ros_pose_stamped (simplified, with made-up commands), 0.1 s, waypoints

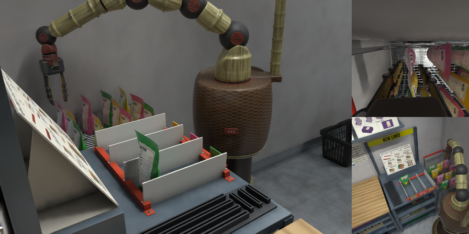R 198 -776 95, 0 1 -100, -67 74 1, 46. Base. Camera 1493 -22 600, -90 -15 -40, -15 99 -3
pose: {position: {x: 0.1978, y: -0.7756, z: 0.0955}, orientation: {x: -0.360, y: 0.933, z: 0.004, w: 0.001}}
gripper: {position: 0.0461}
base: {forward: 0.0000, left: 0.0000, turn_left: 0.000}

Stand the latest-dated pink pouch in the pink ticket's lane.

pose: {position: {x: 0.1983, y: -0.7774, z: 0.0439}, orientation: {x: -0.360, y: 0.933, z: 0.004, w: 0.001}}
base: {forward: -0.0003, left: -0.0004, turn_left: 0.001}
